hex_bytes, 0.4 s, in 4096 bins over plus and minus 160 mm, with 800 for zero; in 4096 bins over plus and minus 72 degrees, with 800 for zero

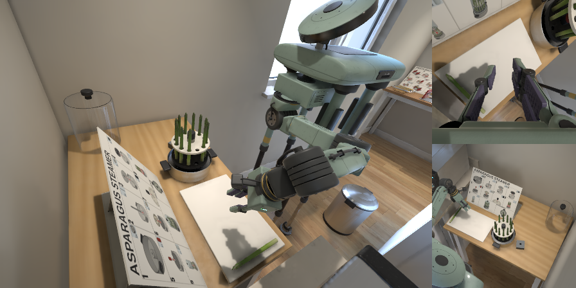R 108 425 332, -32 87 38, 7 -38 92, 30. Base. Camera 1423, 7 59 81, 99 -12 0

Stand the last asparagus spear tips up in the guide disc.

6E64148709ED6A1623BF9800800800
